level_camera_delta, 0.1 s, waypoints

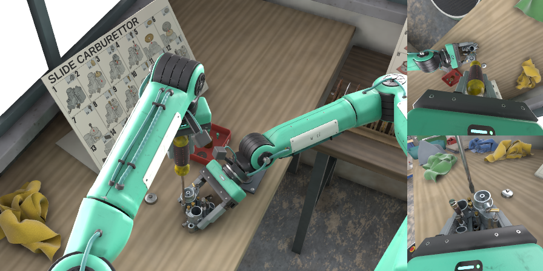R -33 1033 648, -73 47 -49, -56 0 83, 75. L -52 795 644, -2 100 6, -96 0 -29, 31. Base. Camera 1053, -1 76 65, 100 1 0

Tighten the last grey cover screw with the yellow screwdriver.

R500501501501498500490 L500498500501412500469 B500501500
